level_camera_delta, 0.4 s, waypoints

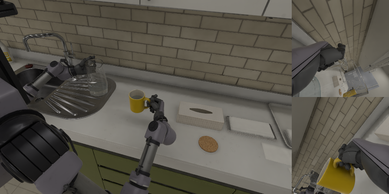R 14 545 637, -77 -6 63, 63 4 78, 0, tips 33 83 83, 20 29 90, 5 25 82, -11 37 56, -27 36 55. L -293 505 894, 84 -28 -47, -50 -5 -86, 0, tips 50 -86 83, 22 -45 71, 5 -46 61, -12 -44 56, -28 -42 55. Base. Camera 749, 2 64 77, 100 -3 0

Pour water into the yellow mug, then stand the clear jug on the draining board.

R501499501500500501500t496495507i500499493m500501494r500498504l500500500 L501497501498500500500t495497500i500499495m500498497r500499498l500499500 B500500500
